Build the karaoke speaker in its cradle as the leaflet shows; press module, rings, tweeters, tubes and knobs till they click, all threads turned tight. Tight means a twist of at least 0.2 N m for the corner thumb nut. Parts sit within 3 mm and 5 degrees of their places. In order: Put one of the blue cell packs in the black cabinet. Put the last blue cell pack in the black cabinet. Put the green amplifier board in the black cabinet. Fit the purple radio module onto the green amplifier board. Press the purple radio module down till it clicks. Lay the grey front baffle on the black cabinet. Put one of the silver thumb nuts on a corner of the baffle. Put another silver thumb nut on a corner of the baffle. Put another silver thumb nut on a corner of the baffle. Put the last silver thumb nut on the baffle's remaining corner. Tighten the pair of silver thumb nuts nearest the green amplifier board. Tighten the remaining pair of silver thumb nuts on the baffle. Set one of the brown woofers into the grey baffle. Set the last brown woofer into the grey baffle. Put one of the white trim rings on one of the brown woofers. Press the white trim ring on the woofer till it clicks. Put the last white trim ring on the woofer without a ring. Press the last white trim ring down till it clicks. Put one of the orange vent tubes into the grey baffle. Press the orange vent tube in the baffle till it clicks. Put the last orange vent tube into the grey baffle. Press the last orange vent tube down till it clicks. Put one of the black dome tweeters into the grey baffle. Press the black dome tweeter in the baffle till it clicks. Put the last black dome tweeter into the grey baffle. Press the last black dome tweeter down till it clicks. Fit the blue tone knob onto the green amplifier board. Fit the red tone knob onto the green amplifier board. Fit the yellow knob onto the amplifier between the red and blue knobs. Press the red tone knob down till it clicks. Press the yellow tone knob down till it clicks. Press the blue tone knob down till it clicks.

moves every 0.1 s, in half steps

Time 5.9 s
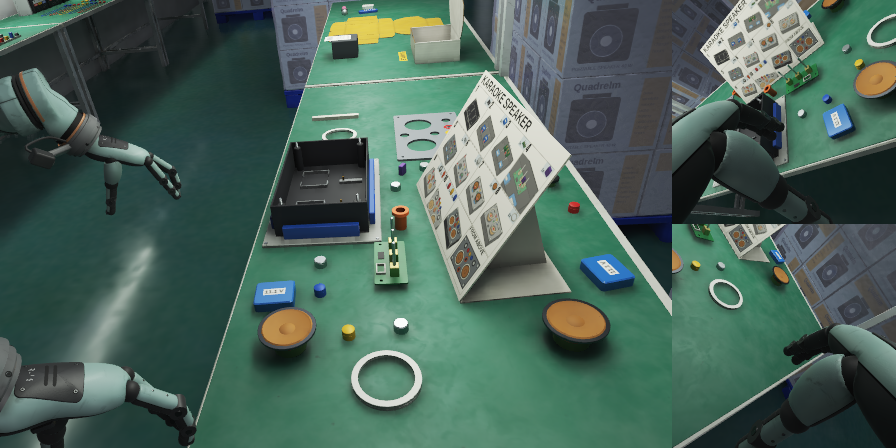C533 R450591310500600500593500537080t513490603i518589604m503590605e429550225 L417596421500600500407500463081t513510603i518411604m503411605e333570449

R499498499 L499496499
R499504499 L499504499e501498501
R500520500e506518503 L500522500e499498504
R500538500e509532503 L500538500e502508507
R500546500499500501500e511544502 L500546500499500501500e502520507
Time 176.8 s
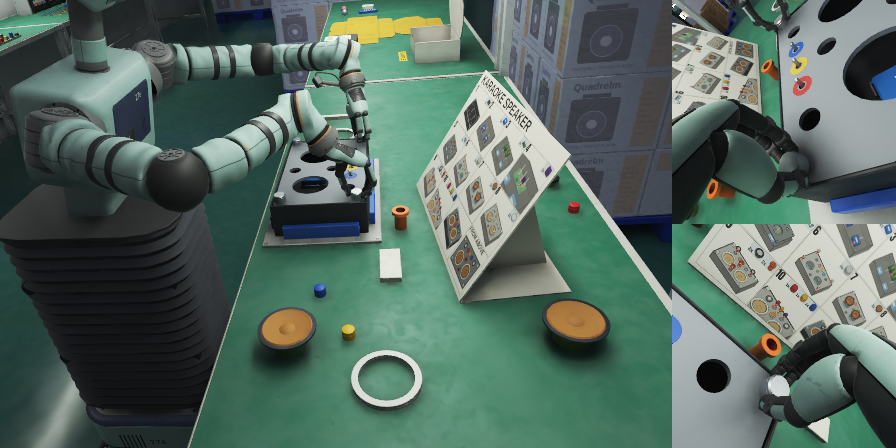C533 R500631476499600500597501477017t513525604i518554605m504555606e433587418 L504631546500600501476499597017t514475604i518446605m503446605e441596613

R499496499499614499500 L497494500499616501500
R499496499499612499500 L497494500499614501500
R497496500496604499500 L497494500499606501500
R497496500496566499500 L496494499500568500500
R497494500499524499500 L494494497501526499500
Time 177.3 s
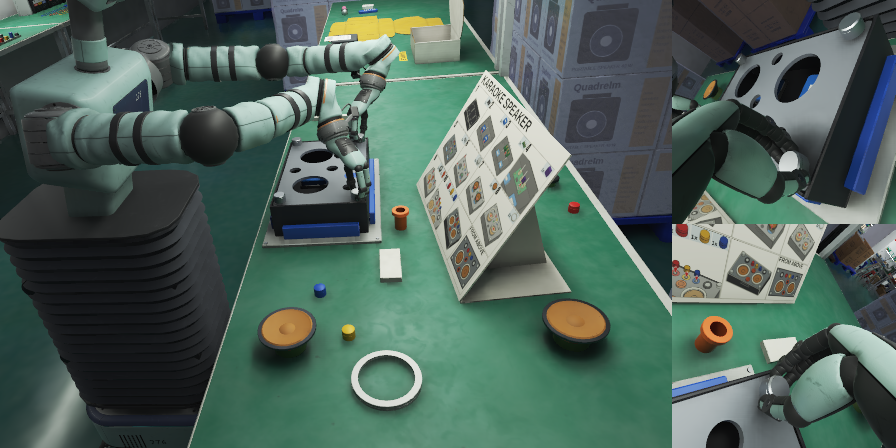C533 R500632476500600499550499414017t513525604i518554605m504554605e442578438 L504631546499600499555501583017t514475604i519446605m504446605e450591585

R494494500
hold
Rt500512496i499491497m500493497 L494494500500500500500t499487496i499509497m500506498
Rt500505499i500496499m500497499 L494494500500498500500t500495499i499504499m500502499
R496496502500498500500t500499500i500501500m500501500 L493494499500496500500t500501500i500499500m500499500
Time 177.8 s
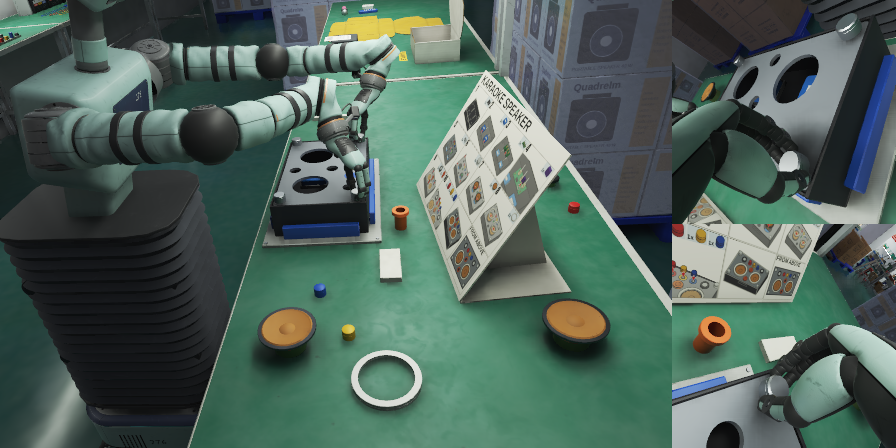C533 R500631476501600499549499413018t514524604i518554605m504555606e442578438 L504631546500600500557501582018t514476604i518445605m503445605e451591585

R496496502500494500500t500499500i500501500m500501500 L493494499500494500500t500501500
R497496500499486501500t500498500i500501500m500502500 L496496499500488500500t500501500i500498500m500498500
R497496500499454501500t500498500i500502500m500502500 L496496499501454501500t500501500i500498500m500498500e489530547
R494496500501420501500t500495500i500505500m500505500 L496496499501418501500t500505500i500495500m500495500
R494496500501404501500i500505499 L494496500501402499500t499505500m500495500
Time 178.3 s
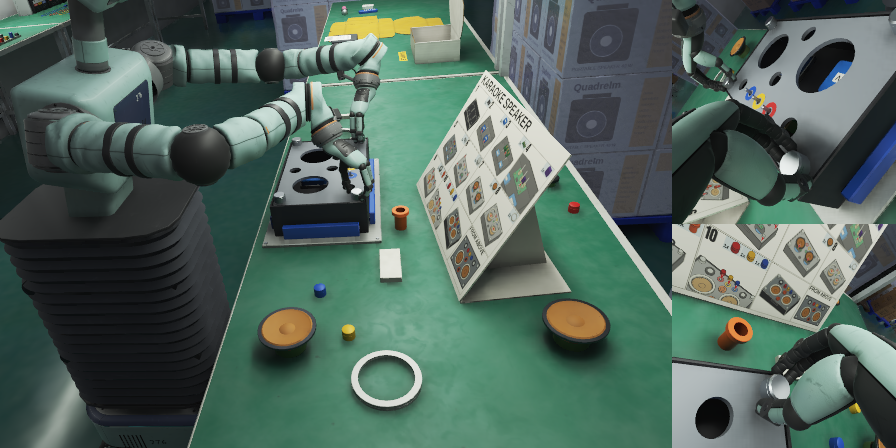C533 R500631477499600499582500442027t514520604i518559606m504560606e439583430 L504631546499600501516499599027t514480604i519441605m503441605e447597597

R496496499500398500500t499496500e461534428 L496496499499398499500
R496496499500398500500i500501500 L497496497499398499500i499498500
R497496497501398501500 L497498497500398500500
R497500497501398501500 L497500497500398500500t499500500
R499498499501398501500 L499498499499398499500
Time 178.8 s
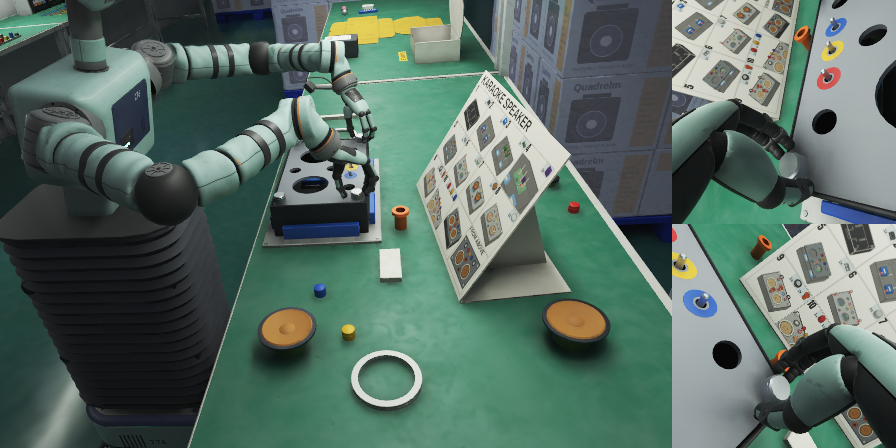C533 R499631476500600497593501535032t513517604i518561605m504561606e429590413 L504631545499600501427498568032t513483604i518438605m503438605e439596615

R499498499501398501500 L499496499499398499500e507486496
R499498499501398501500 L500496500500398500500
R499496499501398501500 L500498500500398500500
R499496499501398501500 L500496500500398500500
R499498499501398501500 L500496500501398499500
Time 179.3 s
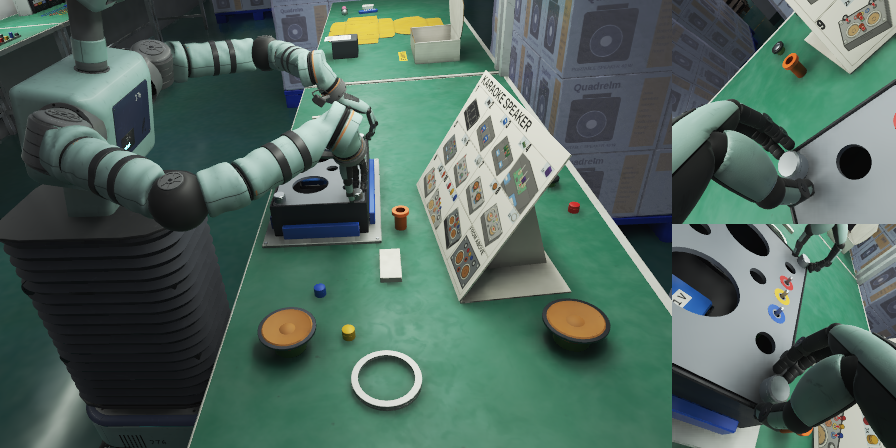C533 R499631476500600498523502597032t513517604i518561605m504561606e432595417 L504631545499600499402499478032t513483604i518438605m503438605e444591608

R497496500501398501500 L500496500503398500500
R496496502500398500500 L499496501501396501500e531454411
R496496502499402499500 L497494503503402500500
R496494502497438500500 L497492503503438500500
R496494502497478500500 L497494500501476501500
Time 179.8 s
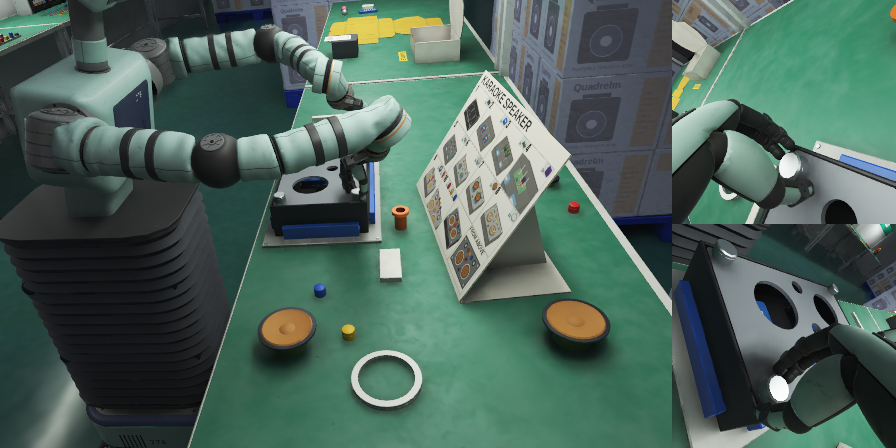C533 R500631476500600500449500586032t513517604i518561605m504562606e443591441 L505631546500600500445500417032t513483604i518438605m503438605e450580589

R494496500
hold
L497496500
hold
Rt500505500i500495500m500494499 Lt500495500i500505500m500505500
L497498503500502497500
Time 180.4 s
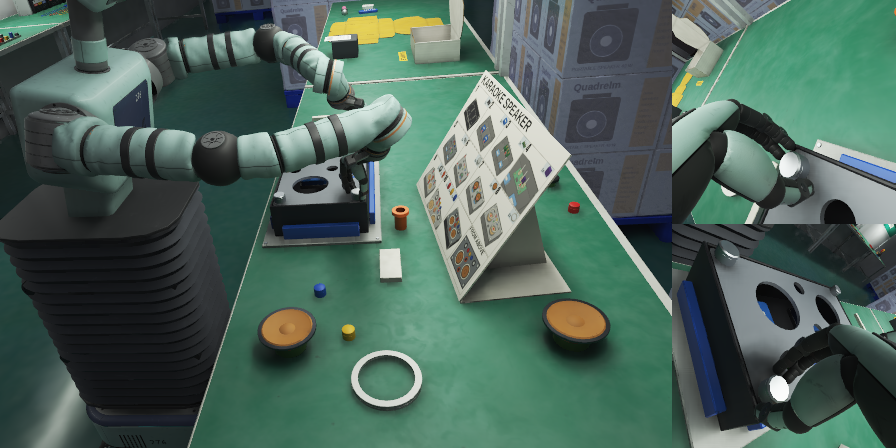C533 R499631476500600499449501586029t513518604i518560605m504560606e443590443 L505631545499600500446500416030t513482604i518439605m503439605e451580588

R494496500500502500500i500495500m500494500 Lt500495500i500505500m500505500
Rt500504500i500495500m500495500 Lt500496500i500505500m500505500
Ri500495500m500495500 L497496500500502500500t500501500i500505500m500505500
R494496500500502500500t500499500m500500499 Li500506500m500505500
Rt500506499i499496499m500497499 L497496500500502500500t500496499i500503499m500501499
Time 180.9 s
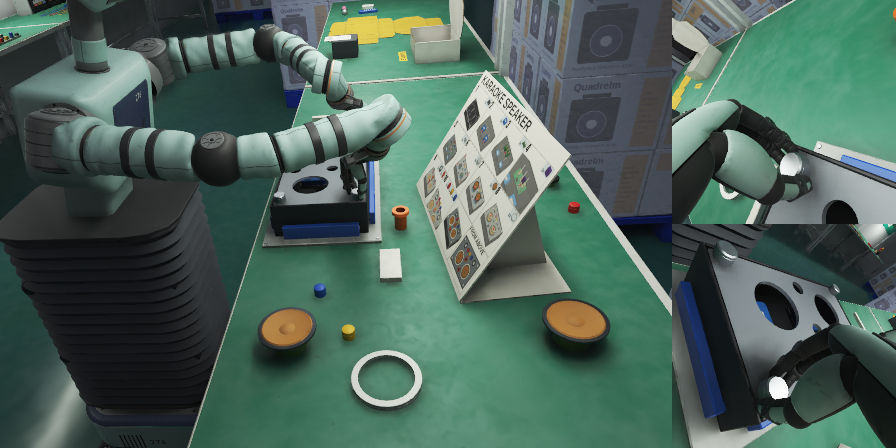C533 R499631476500600499450501587020t513521605i518554606m504554606e443591442 L505631546500600500444500417021t513480605i518446606m503447606e450580589

R494498500500504500500t501514496i499492497m500495498 L499496499500504500500t501487497i500506498m500502499
R496496499500506500500 L497496497500506500500t501480494i499510496m500504497
R496496499501510499500 L497496500500510500500t501480494i499511496m500505498
R496496502501532499500t501513496i499491497m500494498 L497496500500532500500i499512496m501507497
R496496502500574500500t501514496i499490497m500493498 L496496499500574500500
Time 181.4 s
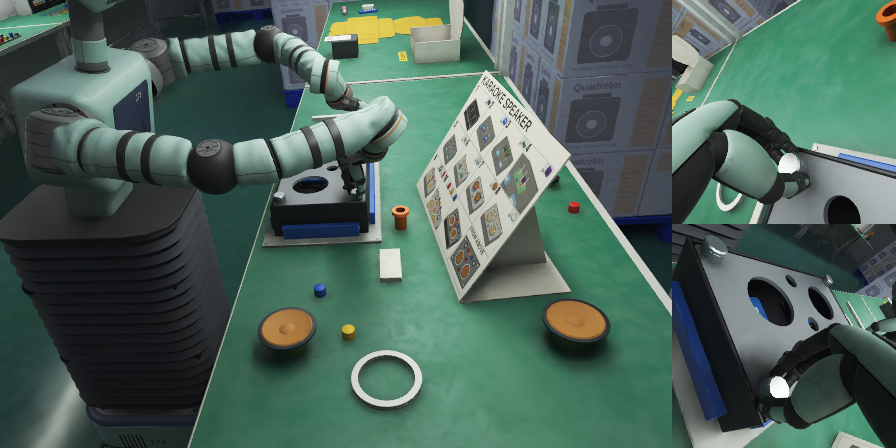C533 R499631476500600499462501593018t513523604i518553605m503554605e441593436 L505631545500600500433500425017t513476604i517447605m503447605e450582592

R496496502500604500500i499491497m500494498 L494496500497604500500
R496496502500614497500t501516496i500490497m500494498e449522411 L494496500497614500500
R497496500500616497500t502518495i500489497m501493498 L494496500500614500500
R497496500501616499500t502519494i500488496m501493497 L496496502500616500500
R497496500501616499500t502518494i499488496m501492497 L496498502499616499500
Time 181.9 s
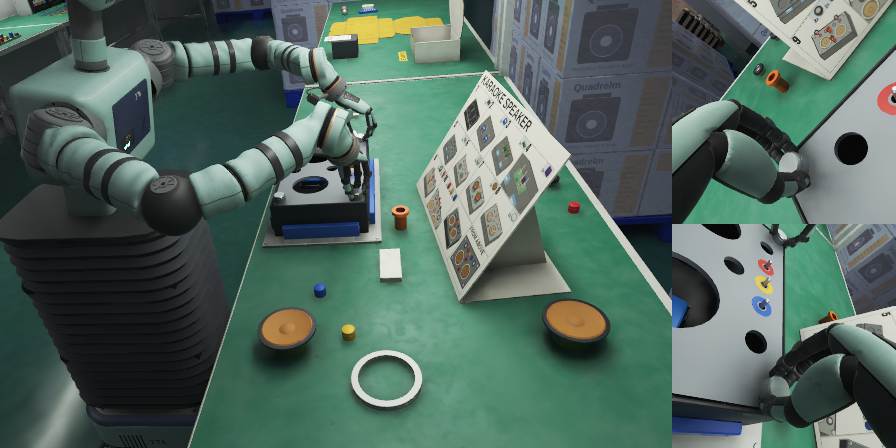C533 R499632476499600498562502579017t512524604i519553605m504554606e429595413 L504631545499600501402499521017t513476604i517447605m503446605e441592613

R499496501501614499500 L494496503499614499500
R499496501501614499500 L496496504500614500500
R497496500501616499500 L497496503499616501500
R497496500499618499500 L497496503499614501500
R499496499499618499500 L499496501499614501500
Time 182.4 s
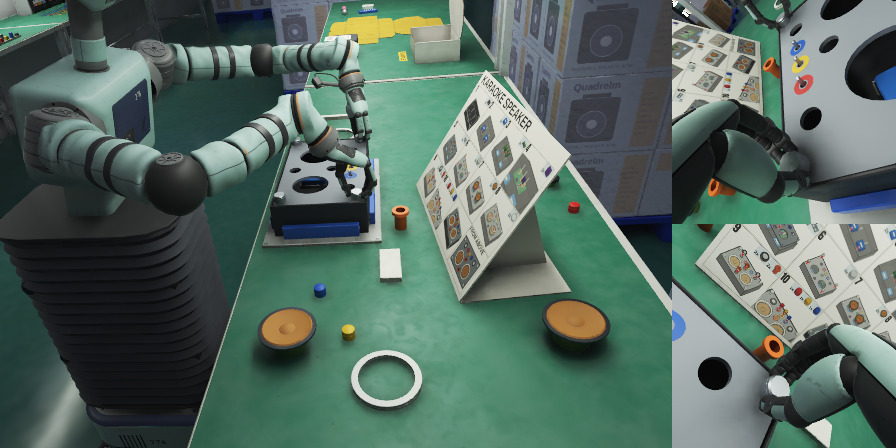C533 R500632477499600500598501481017t512525604i518554605m504555606e433587419 L504631546501600501474499597017t515476604i518446605m503446605e441597611

R499496499499616499500 L499496501499616501500
R497496500497616500500 L499496501499616501500
R496496499497594500500 L497494500500594500500t498483494i500514495
R496494499497548500500 L494494500503548500500
L494494500503514500500
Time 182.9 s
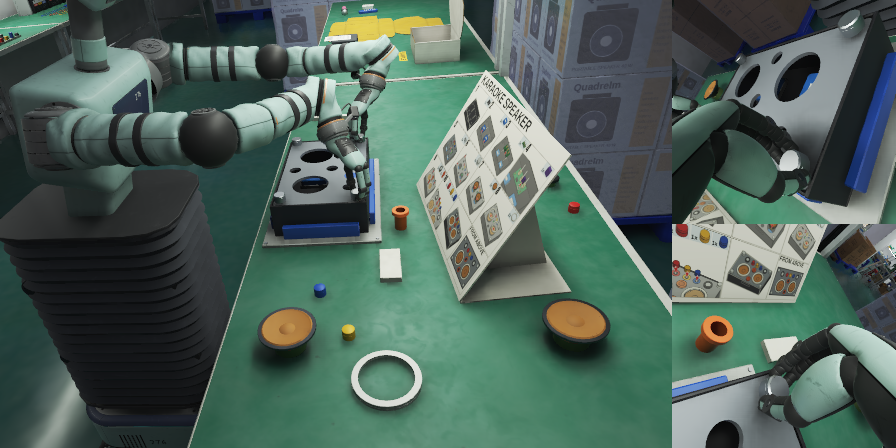C533 R500632476500600500549500413017t513524604i518553605m504554606e442579438 L504632546500600499557501582016t515475604i519446606m503446605e450591585

hold
hold
R496496502500498500500t500510497i499493498m500495498 L494494500503498500500t499491498i499508498m500504499
R496496502500496500500t500501500i500499500m500499500 L494494500501496501500t500499500i500501500m500501500
R496496502500494500500t500499500i500501500m500501500 L494494500500492500500t500501500i500499500m500499500
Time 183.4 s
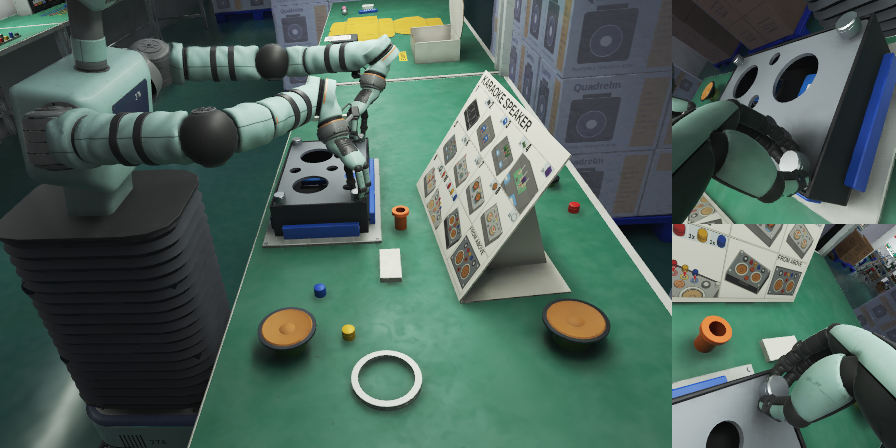C533 R500631476500600500549499413018t514524604i518554606m504555606e442579438 L504631546500600500557500582018t514476604i519445606m503445606e450591585

R496496502500484500500t500499500i500501500m500502500 L494496500500484500500t500501500i500499500m500499500
R496496502499450501500t500498500i500502500m500502500 L494496500501452501500t500501500i500498500m500498500
R496496502500416500500t500497500i500502500m500502500 L496496499500416500500t500502500i500498500m500497500
R494496500501402501500t500494500i500506499m500506499 L496496499500400500500t499506499i499494499m500495499
R496496499500400500500t499496500i499505499 L494496497499398501500t499505500m500496500
